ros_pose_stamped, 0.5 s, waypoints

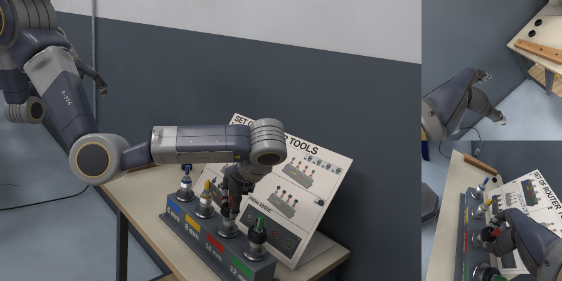R 439 -475 138, 0 1 -100, 50 86 0, 34, tips 15 21 124, 24 71 125, 6 70 126, -11 43 56, -22 42 51. L 383 338 219, 0 0 -100, -98 19 0, 96, tips 15 12 123, 21 -106 124, 4 -106 125, -13 -107 122, -28 -104 102. Base. Camera -28 -929 529, 61 72 -34, 78 -61 11
right_pose: {position: {x: 0.4390, y: -0.4753, z: 0.1379}, orientation: {x: -0.260, y: -0.965, z: -0.002, w: 0.002}}
right_gripper: {position: 0.0342}
right_thumb: {thumb_x: 0.0148, thumb_y: 0.0210, thumb_z: 0.1239}
right_index: {index_x: 0.0241, index_y: 0.0708, index_z: 0.1252}
right_middle: {middle_x: 0.0061, middle_y: 0.0696, middle_z: 0.1255}
right_ring: {ring_x: -0.0105, ring_y: 0.0432, ring_z: 0.0560}
right_little: {little_x: -0.0221, little_y: 0.0419, little_z: 0.0511}
left_pose: {position: {x: 0.3833, y: 0.3384, z: 0.2193}, orientation: {x: 0.636, y: -0.772, z: 0.001, w: 0.001}}
left_gripper: {position: 0.0960}
left_thumb: {thumb_x: 0.0150, thumb_y: 0.0120, thumb_z: 0.1231}
left_index: {index_x: 0.0211, index_y: -0.1057, index_z: 0.1242}
left_middle: {middle_x: 0.0040, middle_y: -0.1062, middle_z: 0.1253}
left_ring: {ring_x: -0.0125, ring_y: -0.1069, ring_z: 0.1215}
left_little: {little_x: -0.0281, little_y: -0.1044, little_z: 0.1022}
base: {forward: 0.0000, left: 0.0000, turn_left: 0.000}

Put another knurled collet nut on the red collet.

right_pose: {position: {x: 0.4388, y: -0.4755, z: 0.1337}, orientation: {x: -0.403, y: -0.915, z: 0.001, w: 0.000}}
right_gripper: {position: 0.0197}
right_thumb: {thumb_x: 0.0161, thumb_y: 0.0376, thumb_z: 0.1202}
right_index: {index_x: 0.0229, index_y: 0.0622, index_z: 0.1233}
right_middle: {middle_x: 0.0059, middle_y: 0.0612, middle_z: 0.1225}
right_ring: {ring_x: -0.0107, ring_y: 0.0435, ring_z: 0.0558}
right_little: {little_x: -0.0214, little_y: 0.0411, little_z: 0.0509}
left_pose: {position: {x: 0.3832, y: 0.3383, z: 0.2193}, orientation: {x: 0.636, y: -0.772, z: 0.001, w: 0.001}}
base: {forward: 0.0001, left: 0.0000, turn_left: 0.000}
